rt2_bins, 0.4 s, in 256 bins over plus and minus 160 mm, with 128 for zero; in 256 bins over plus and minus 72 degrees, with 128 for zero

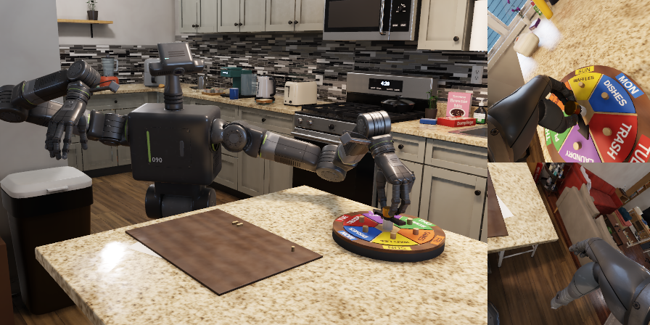R 411 -155 193, 0 0 -100, 100 0 0, 96, tips 15 -12 123, 21 106 124, 4 106 125, -13 107 122, -28 104 102. L 387 694 84, -1 0 -100, -82 -57 1, 24, tips 14 -27 124, 24 -66 126, 6 -66 125, -10 -42 56, -22 -42 51. Base. Camera 1620 566 484, -95 -19 -23, -20 98 1

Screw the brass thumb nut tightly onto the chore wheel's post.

0 128 128 128 128 128 128 0 128 128 128 128 128 128 128 128 128 128 128 128 128 128 128 128 128 129 128 128 89 193 127 141 131 130 119 130 128 122 130 128 129 128 128 128 128 128 128 128
